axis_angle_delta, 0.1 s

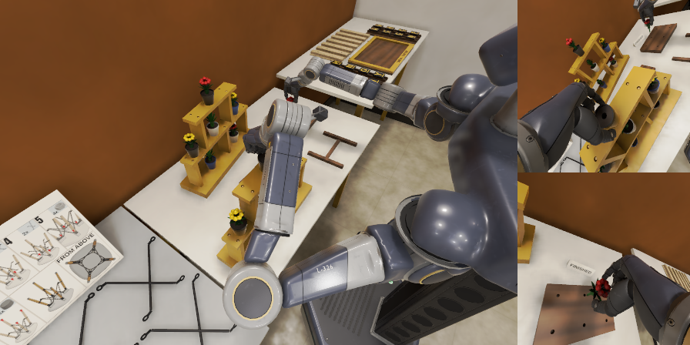R 673 -451 154, 3 -2 -100, 88 -47 4, 30, tips 15 14 124, 15 75 125, 7 44 66, -10 41 59, -21 40 54. L 463 105 346, -1 0 -100, -87 50 0, 36, tips 14 -11 124, 15 -79 126, 6 -45 64, -10 -42 56, -22 -41 52. Base. Camera 202 530 846, 37 -55 -74, -84 -54 -2

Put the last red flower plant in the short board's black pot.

right position: -1.3 3.3 2.4; rotation: 0.01 0.01 1.00 4.0; gripper: 1.5; thumb: 0.1 0.7 -0.1; index: 0.0 -0.7 -0.1; middle: 0.0 0.0 0.0; ring: 0.0 0.0 0.0; little: 0.0 0.0 0.0
left position: 0.0 0.1 1.3; gripper: 5.3; thumb: 0.0 1.0 0.0; index: 0.0 -1.4 0.0; middle: 0.0 0.0 0.6; ring: 0.0 0.2 0.7; little: 0.1 0.2 0.6
base: 0.0 0.0 0.0
